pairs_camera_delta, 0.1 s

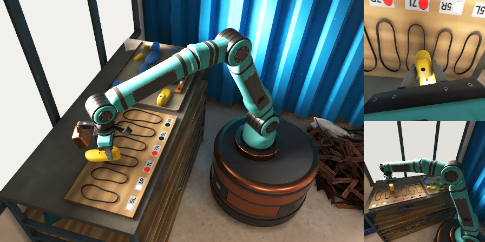R -274 120 1216, -1 72 70, 3 70 -72, 38. Camera 1025, 1 -72 -70

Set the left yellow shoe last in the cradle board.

position x=+2 y=+65 z=-57 rotation rx=+0.0 ry=+6.9 rz=+6.6 grip=-15
